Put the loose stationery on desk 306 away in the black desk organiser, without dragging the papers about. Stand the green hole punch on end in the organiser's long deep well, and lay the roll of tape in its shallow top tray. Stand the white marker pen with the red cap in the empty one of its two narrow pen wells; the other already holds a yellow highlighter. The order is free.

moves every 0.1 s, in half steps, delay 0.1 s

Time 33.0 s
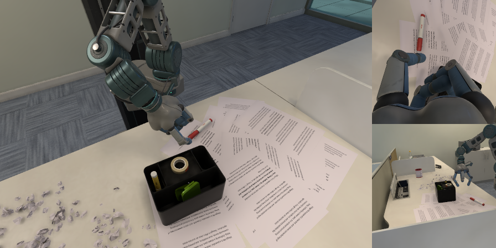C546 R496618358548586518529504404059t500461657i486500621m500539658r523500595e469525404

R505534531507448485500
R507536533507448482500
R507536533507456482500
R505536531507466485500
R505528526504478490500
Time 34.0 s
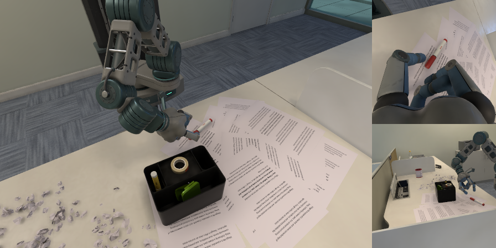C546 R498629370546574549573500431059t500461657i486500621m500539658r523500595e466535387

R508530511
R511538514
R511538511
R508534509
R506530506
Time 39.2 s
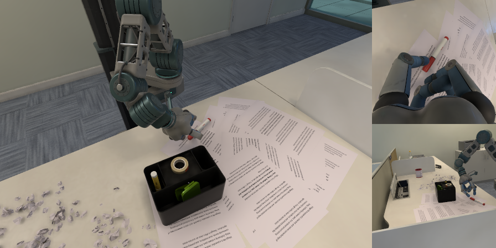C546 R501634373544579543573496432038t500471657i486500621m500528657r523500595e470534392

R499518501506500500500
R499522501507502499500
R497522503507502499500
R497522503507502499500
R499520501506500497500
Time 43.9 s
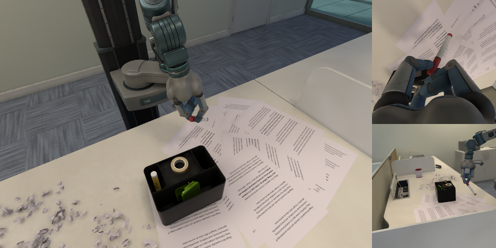C546 R503604362517597484585477452012t500484657i486500621m500515659r523500595e483520442

R514430461453492532500
R515436455454492534500
R515444446456492535500
R518458438456494538500
R519474431459496538500
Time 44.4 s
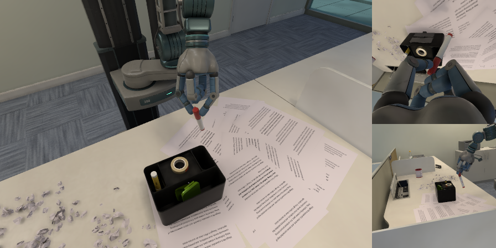C546 R506586349493584446593486467012t500484657i486500621m500515659r523500595e485521448

R519490437464496532500
R515502446474498525500
R509506469486500514500
R504506487494500506500
hold
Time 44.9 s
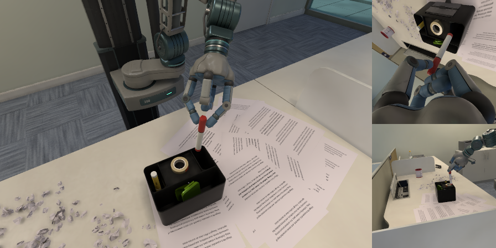C546 R509584336478567429596499471012t500484657i486500621m500515659r523500595e493522441

hold
hold
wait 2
R499500499
R497500497
hold
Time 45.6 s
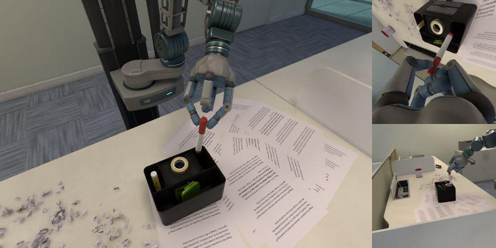C546 R509584336478567429596500471012t500484657i486500621m500515659r523500595e493522441

hold
R500500500
hold
R501508501497500494500
R503518503493500484500
R504530504492500483500
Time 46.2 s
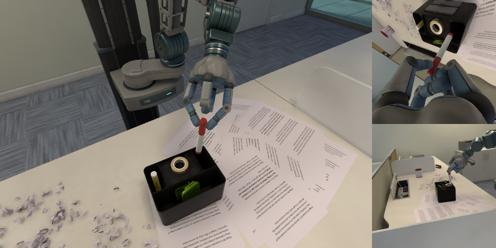C546 R509586336481566427595494471012t500484657i486500621m500515659r523500595e492522442

R503540503494498489500e500504508
R501548501
R500552503
R500558500
R500558500
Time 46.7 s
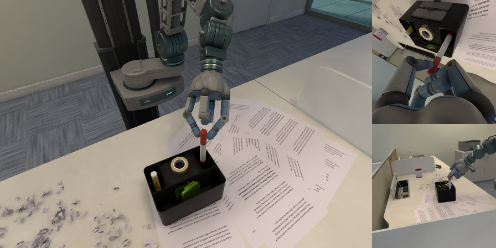C546 R510597336485565425595489472012t500484657i486500621m500515659r523500595e493523442

R500558500
R500558500
R500552500
R499540501
R500528500
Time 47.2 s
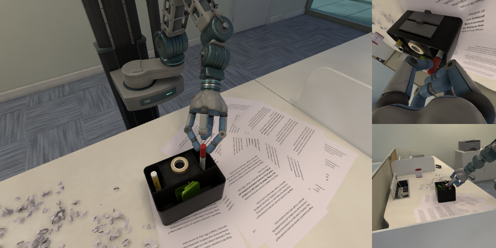C546 R510613336485565425595489471012t500484657i486500621m500515659r523500595e497526434

R500516500
R500508500
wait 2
R500500500
hold
Rt500490500m500506500
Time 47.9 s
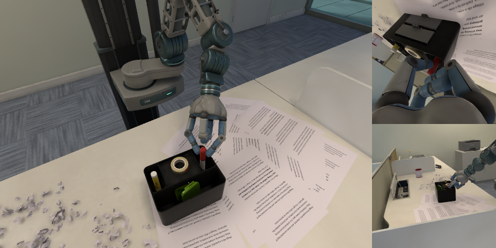C546 R510615336485565425595489472012t500484657i486500621m500515659r523500595e498527433

Rt500492498
Rt500492498m500506500
Rt500492500m500506500
Rt500495502m500506499
Rt500498502m500506499
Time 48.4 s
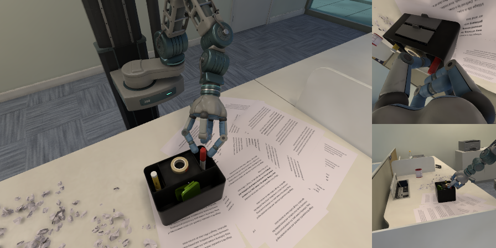C546 R510615336485565425595489472031t500472655i486500621m500522659r523500595e498527433

Rm500505499
Rt500501501
Rm500502500
hold
hold
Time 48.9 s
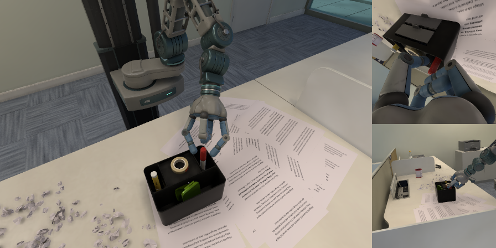C546 R510615336485565425595489472037t500472657i486500621m500528658r523500595e498527433

hold
hold
hold
hold
R500488506
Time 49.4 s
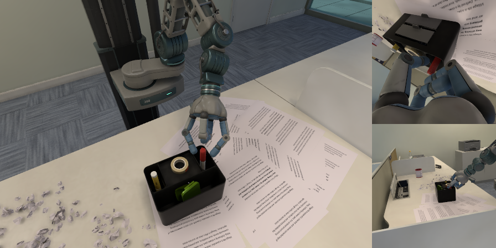C546 R510615336485565425595489472037t500472658i486500621m500528658r523500595e498527433

R501474513
R505454523
R508442534
R509438550
R512442564
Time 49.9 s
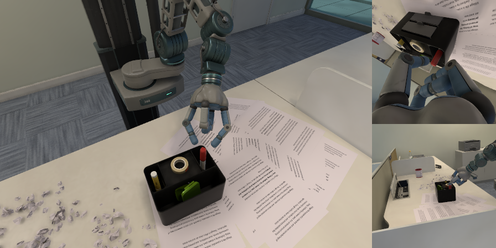C546 R511605342486565425595489472037t500472658i486500621m500528658r523500595e493523444

R515448572
R515454575
R512462564
R508472548501502501500
R505484526
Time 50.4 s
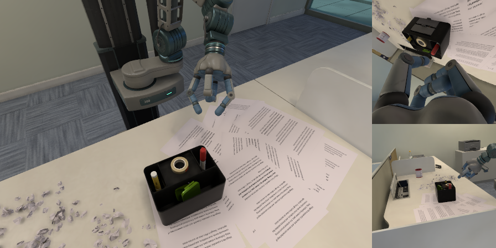C546 R514592360486565425595489472037t500472658i486500621m500528658r523500595e487521458

hold
hold
hold
hold
hold
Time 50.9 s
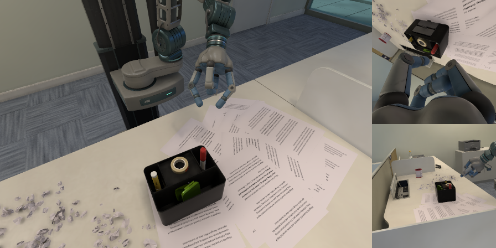C546 R515591362485565426595489471037t500472658i486500621m500528658r523500595e487521459

hold
hold
hold
hold
hold
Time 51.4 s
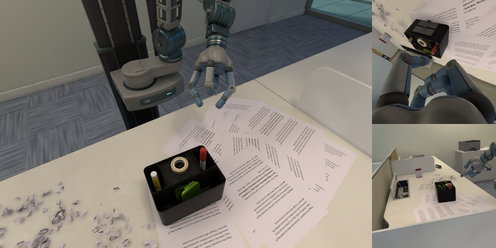C546 R515591362485565426595489471037t500472658i486500621m500528658r523500595e487521459

hold
hold
hold
hold
hold
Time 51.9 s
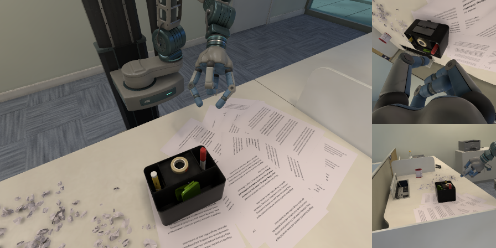C546 R515591362485565426595489471037t500472658i486500621m500528658r523500595e487521459

done
